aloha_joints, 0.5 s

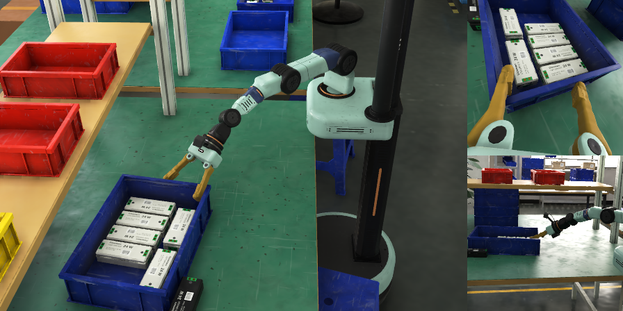R joints -44 79 34 38 13 -41, 474 440 82, 50 67 -54, 80 -60 -1, 100. Torso joints 639. Camera 190 1581 1038, 10 -80 -59, -99 -10 -3
[-0.766, 1.372, 0.596, 0.661, 0.226, -0.722, 1.00, 0.639]

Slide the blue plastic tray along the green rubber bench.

[-0.711, 1.389, 0.570, 0.973, 0.352, -1.127, 1.00, 0.639]
